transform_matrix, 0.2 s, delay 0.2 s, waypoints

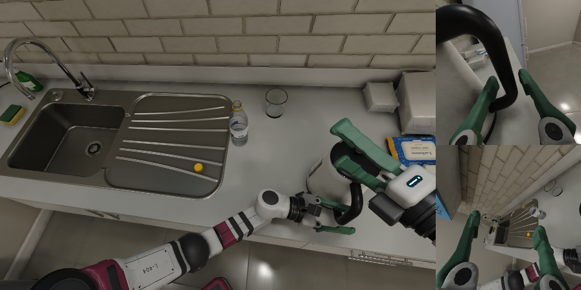R 577 140 393, 11 97 -23, 21 -25 -95, 100. L 626 40 85, 67 -73 -13, -74 -68 5, 39. Camera 332 88 741, 21 47 -86, 81 -58 -12
right matrix: 0.971 0.215 0.105 0.577 -0.051 -0.245 0.968 0.140 0.233 -0.945 -0.227 0.393; gripper: 0.100
left matrix: 0.121 -0.736 0.666 0.626 -0.061 -0.676 -0.735 0.040 0.991 0.048 -0.126 0.085; gripper: 0.039

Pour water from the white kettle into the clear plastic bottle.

right matrix: 0.971 0.215 0.105 0.576 -0.050 -0.245 0.968 0.140 0.234 -0.945 -0.227 0.393
left matrix: 0.107 -0.706 0.700 0.625 -0.014 -0.705 -0.709 0.042 0.994 0.066 -0.086 0.085; gripper: 0.000
